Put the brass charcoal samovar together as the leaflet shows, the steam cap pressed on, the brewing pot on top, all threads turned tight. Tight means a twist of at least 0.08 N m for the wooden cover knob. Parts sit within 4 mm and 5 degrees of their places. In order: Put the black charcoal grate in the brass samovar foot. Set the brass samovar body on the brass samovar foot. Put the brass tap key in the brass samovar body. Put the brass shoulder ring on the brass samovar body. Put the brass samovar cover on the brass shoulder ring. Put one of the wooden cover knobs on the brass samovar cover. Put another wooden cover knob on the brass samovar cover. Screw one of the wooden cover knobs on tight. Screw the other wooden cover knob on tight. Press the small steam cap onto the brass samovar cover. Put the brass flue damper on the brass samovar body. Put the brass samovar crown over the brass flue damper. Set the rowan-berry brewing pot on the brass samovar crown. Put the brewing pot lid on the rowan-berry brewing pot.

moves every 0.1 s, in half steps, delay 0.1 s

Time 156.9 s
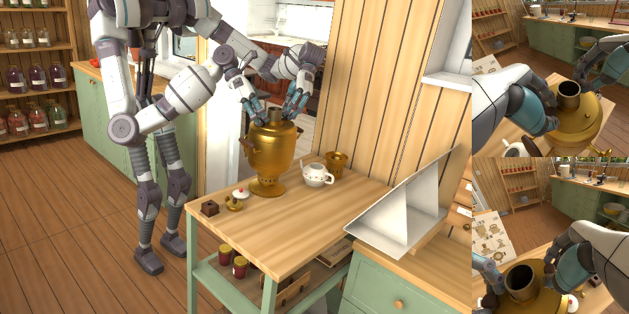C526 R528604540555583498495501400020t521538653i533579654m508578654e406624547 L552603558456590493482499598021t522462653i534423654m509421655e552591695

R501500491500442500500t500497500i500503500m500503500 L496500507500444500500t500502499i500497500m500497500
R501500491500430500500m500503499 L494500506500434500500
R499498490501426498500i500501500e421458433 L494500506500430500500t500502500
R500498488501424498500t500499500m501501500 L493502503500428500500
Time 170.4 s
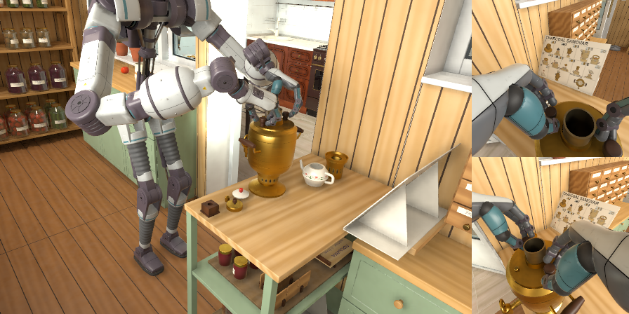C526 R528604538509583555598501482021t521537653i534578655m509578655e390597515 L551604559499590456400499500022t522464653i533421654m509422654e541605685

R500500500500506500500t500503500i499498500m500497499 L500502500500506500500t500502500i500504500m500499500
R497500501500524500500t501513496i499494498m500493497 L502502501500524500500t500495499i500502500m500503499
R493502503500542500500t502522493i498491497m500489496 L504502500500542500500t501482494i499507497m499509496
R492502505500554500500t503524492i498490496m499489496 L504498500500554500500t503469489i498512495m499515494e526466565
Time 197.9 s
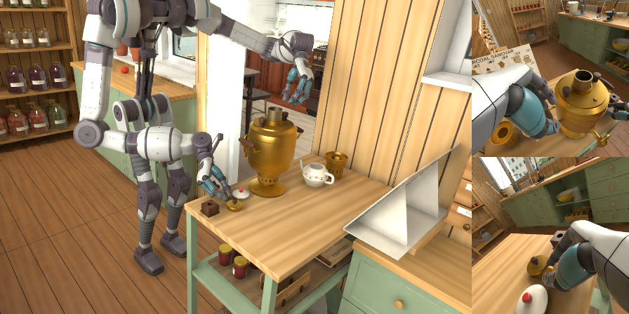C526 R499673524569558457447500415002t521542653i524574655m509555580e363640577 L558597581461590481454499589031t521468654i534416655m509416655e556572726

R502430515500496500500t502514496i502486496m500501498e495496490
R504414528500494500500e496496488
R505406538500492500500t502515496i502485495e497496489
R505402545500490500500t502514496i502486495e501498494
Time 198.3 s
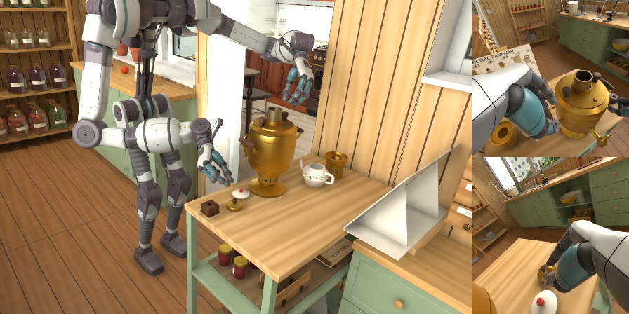C526 R499656529571558460450500413003t521542653i524574655m509556578e362639575 L558597581461590481454499589031t521468654i534416655m509416655e555572726

R505402545500490500500t502512497i502488496e506498494
R507402546500488500500t502511497i501490497e513500494
R507400546500488500500e519500493
R507402546500490500500e525502494
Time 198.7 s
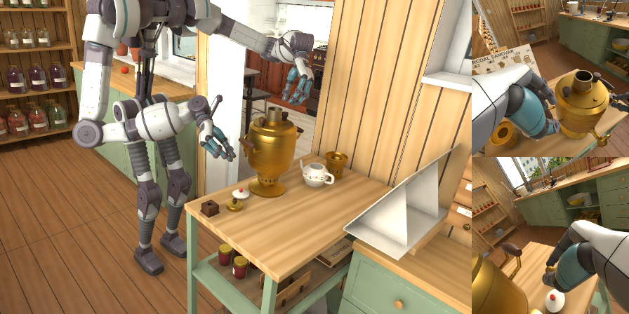C526 R501635539573559466457500409003t521541653i524574655m509555578e365639574 L558597581461590481454499589031t521468654i534416655m509416655e555572726

R508402545500490500500e535502493
R515408544500490500500e545502495
R525412543500488500500t502510497e559504496
R542420539500488500500e575502496
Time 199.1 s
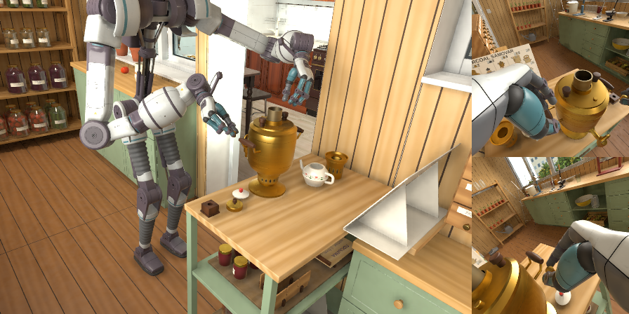C526 R504615549576559471464500407003t521541653i524574655m509555578e374640573 L558597581461590481454499589031t521468654i534416655m509416655e555572726

R557434537500490500500e587500499
R575440531499490497500t502511497e598494501
R584450531501490498500t502513496i502488496e599492502
R584462528500490500500e592488502
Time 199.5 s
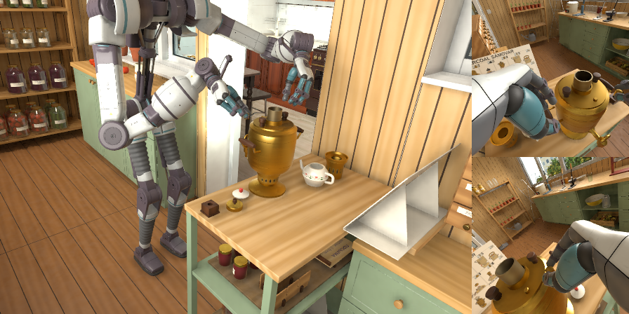C526 R518603556578558477471501404003t521541653i524574655m509555578e394639573 L558597581461590481454499589031t521468654i534416655m509416655e555572726

R574474524500490500500e575488504
R547496515t502514496i502487496e536494503
R517518506t502515496i502486495
R500516500i502485495
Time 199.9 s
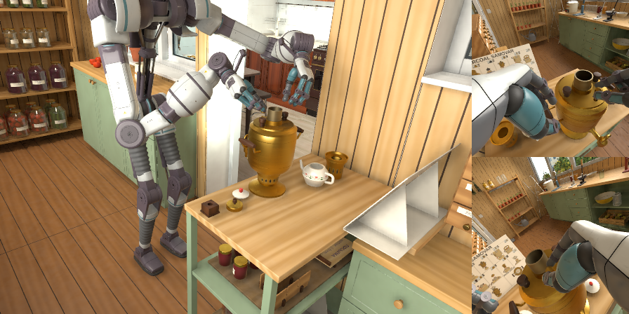C526 R529601559579559480475500403003t521541653i524574655m509555578e404637574 L558597581461590481454499589031t521468654i534416655m509416655e555572726

hold
Ri502486495
R500502500
hold
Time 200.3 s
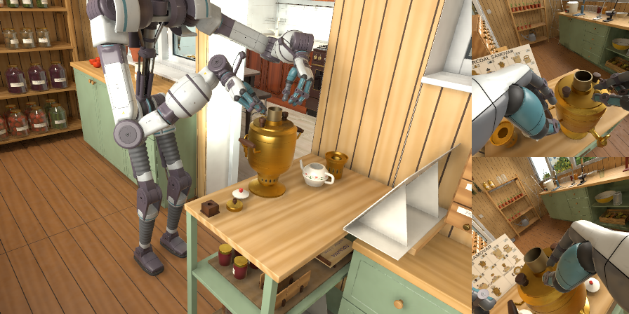C526 R529602559579558480476501403003t521541653i524574655m509555578e403638574 L558597581461590481454499589031t521468654i534416655m509416655e555572726

hold
R499506502
R501514503
R501520503
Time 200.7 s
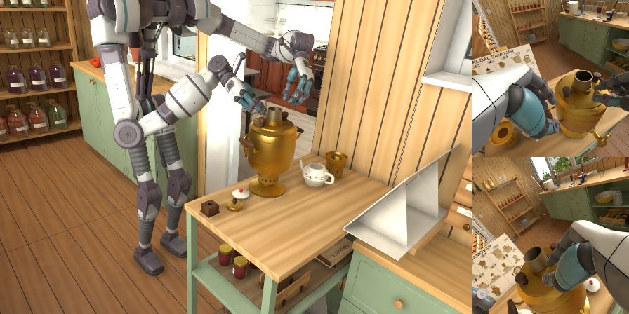C526 R529604560579558480476501403003t521541653i524574655m509555578e402638575 L558597581461590481454499589031t521468654i534416655m509416655e555572726

R500520500
R500518500
R500516500
R500514500t502516495i502485495
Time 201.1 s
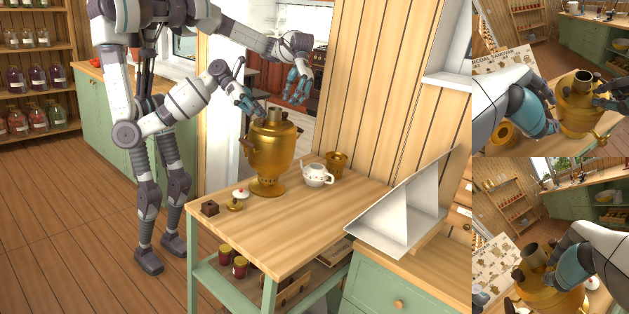C526 R529606560579558480475500403003t522541653i524574655m509555578e400639576 L558597581461590481454499589031t521468654i534416655m509416655e555572726

R500514500
Rt501517495
R503512499i503484495
Rt500518494
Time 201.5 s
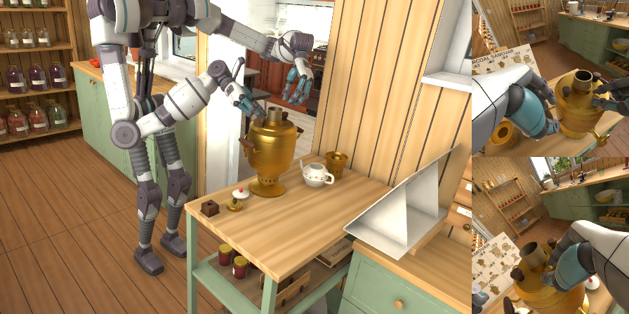C526 R529607560579558480476500403003t524541653i524574655m509555578e399639576 L558597581461590481454499589031t521468654i534416655m509416655e555572726

hold
R503510499t499517494
R503508499e500498493
R503506499
R503502499
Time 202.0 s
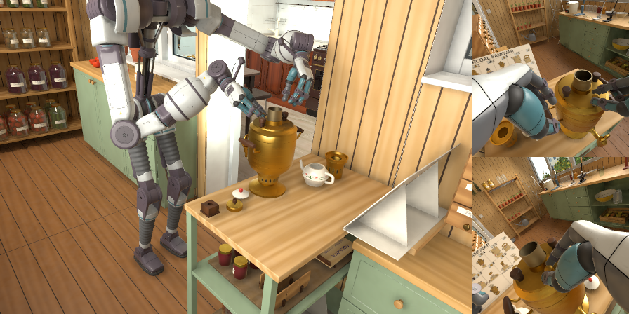C526 R529607560579558480475500403002t524542653i525574655m509555578e399639575 L558597581461590481454499589031t521468654i534416655m509416655e555572726

R503498499t499518495i502482494
R503496499
R501494498
hold
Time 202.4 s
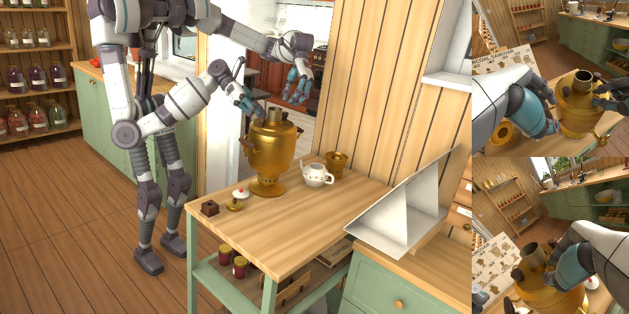C526 R529606560579558480475501403002t522542653i524574655m509555578e400639575 L558597581461590481454499589031t521468654i534416655m509416655e555572726

Rt500514495i502485495
Rt500512496i502487496
Rt500510497i502489497
hold
hold
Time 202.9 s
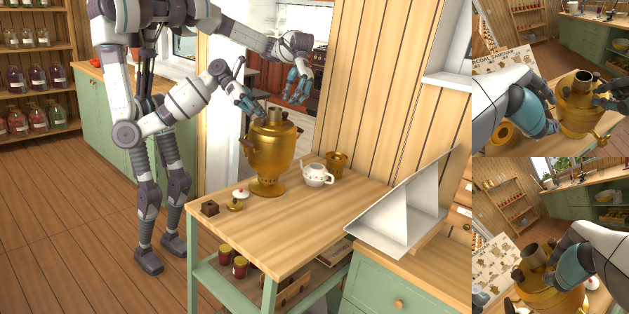C526 R529606560579558480475501403003t522542653i524575655m509555578e400638575 L558597581461590481454499589031t521468654i534416655m509416655e555572726

hold
R499500502
Rt500509497i501490496
Ri501490497
hold
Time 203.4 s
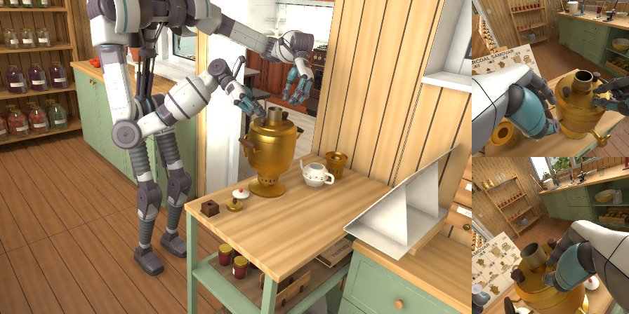C526 R529606560579558480476501403003t521541653i524575655m509555578e400638575 L558597581461590481454499589031t521468654i534416655m509416655e555572726

Rt501513496i502486495m500500501
R500502500t502518494i504481493
R500504500i503481493
R500504500t502519494i503480493
Rt502520494
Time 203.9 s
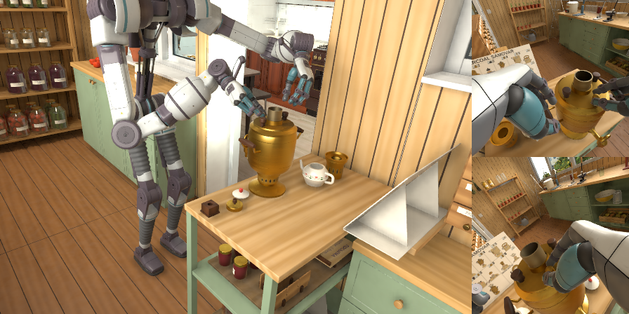C526 R529607560579558480476501403002t522542653i524574655m509555579e400639575 L558597581461590481454499589031t521468654i534416655m509416655e555572726

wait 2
Rt501519494
Rt501509497i502490497
Rt500499500i500499500
Ri500501500
hold
Rt500500499i500501500
Rt500499500
Rt500495500i499505500m500500501
Rt500491500i499509499m500501504
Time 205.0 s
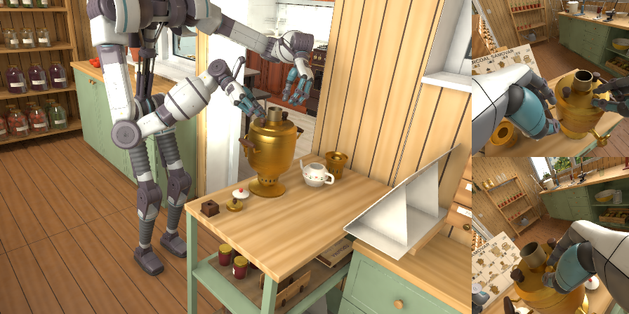C526 R529607560579558480476501403006t522539653i524577655m509555579e400639575 L558597581461590481454499589031t521468654i534416655m509416655e555572726

Rt500489500i498511499m500500506
Rt500489500i499511499m500499510
Ri499507500
Rm500501504
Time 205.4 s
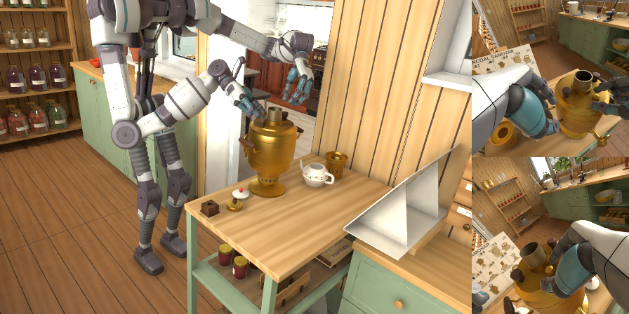C526 R529607560579558480476501403024t521527653i522589654m509555588e400639575 L558597581461590481454499589031t521468654i534416655m509416655e555572726

Rm500500503
hold
R496494502
R489486503m500500502
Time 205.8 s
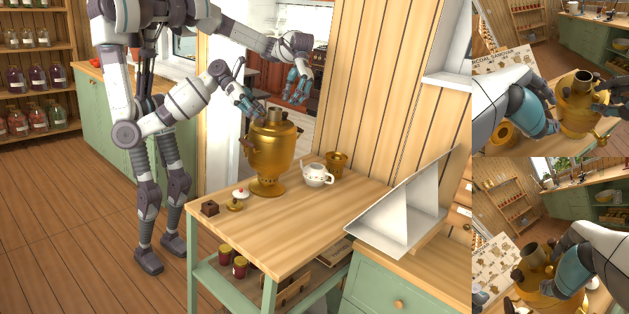C526 R529606560579558480476501403027t521525653i522591654m509554592e400639575 L558597581461590481454499589031t521468654i534416655m509416655e555572726

R476476502
R463470496500498500500e484498483
R446482481500494500500e453498469
R428508456500492500500e407496457
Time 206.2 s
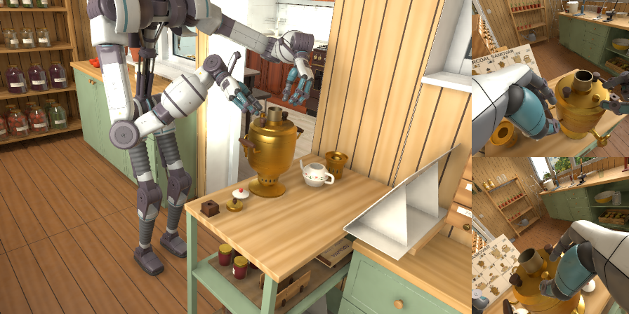C526 R521601559579558482477500403028t521525653i522591654m509555593e396638572 L558597581461590481454499589031t521468654i534416655m509416655e555572726

R421530442500490500500e374492453 L498500499
R421538438500488500500e361482451
R430546438500488500500e364476454
R445554441500488500500e373468458
